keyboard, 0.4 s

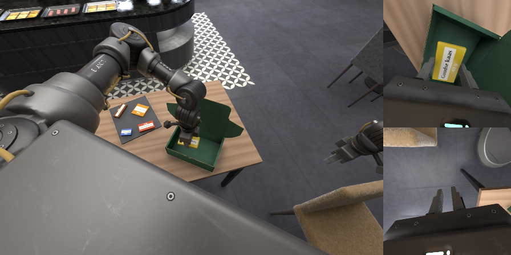R 563 579 208, 0 100 0, -92 0 -39, 20. L -13 627 321, 0 100 2, 27 -2 96, 58. Base. Head 26 58. Camera 749, 0 85 53, 100 0 0

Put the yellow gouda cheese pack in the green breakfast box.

L> d56 f41 s26 e6 x2
